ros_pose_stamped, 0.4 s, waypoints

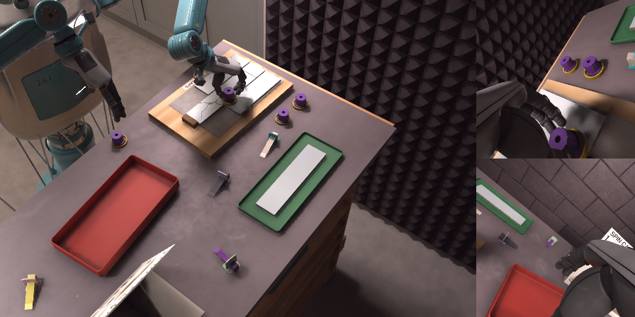R 508 -27 250, 0 0 -100, 100 0 0, 96, tips 15 -12 123, 21 106 124, 4 106 125. L 548 318 67, 0 0 -100, -32 -95 0, 30, tips 15 -24 124, 25 -69 125, 6 -71 126. Base. Camera 1371 -375 1130, -47 40 -79, 69 73 -3
right_pose: {position: {x: 0.5082, y: -0.0275, z: 0.2498}, orientation: {x: -0.707, y: -0.707, z: 0.000, w: 0.000}}
right_gripper: {position: 0.0960}
right_thumb: {thumb_x: 0.0150, thumb_y: -0.0120, thumb_z: 0.1231}
right_index: {index_x: 0.0212, index_y: 0.1056, index_z: 0.1243}
right_middle: {middle_x: 0.0040, middle_y: 0.1063, middle_z: 0.1253}
left_pose: {position: {x: 0.5484, y: 0.3180, z: 0.0669}, orientation: {x: -0.987, y: 0.161, z: 0.002, w: 0.002}}
left_gripper: {position: 0.0305}
left_thumb: {thumb_x: 0.0147, thumb_y: -0.0242, thumb_z: 0.1240}
left_index: {index_x: 0.0245, index_y: -0.0689, index_z: 0.1254}
left_middle: {middle_x: 0.0058, middle_y: -0.0705, middle_z: 0.1259}
base: {forward: 0.0000, left: 0.0000, turn_left: 0.000}

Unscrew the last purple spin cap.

right_pose: {position: {x: 0.5085, y: -0.0272, z: 0.2496}, orientation: {x: -0.707, y: -0.707, z: 0.000, w: 0.000}}
left_pose: {position: {x: 0.5483, y: 0.3181, z: 0.0669}, orientation: {x: -0.833, y: 0.554, z: 0.004, w: 0.000}}
left_gripper: {position: 0.0315}
left_thumb: {thumb_x: 0.0147, thumb_y: -0.0236, thumb_z: 0.1240}
left_index: {index_x: 0.0246, index_y: -0.0705, index_z: 0.1254}
left_middle: {middle_x: 0.0058, middle_y: -0.0707, middle_z: 0.1258}
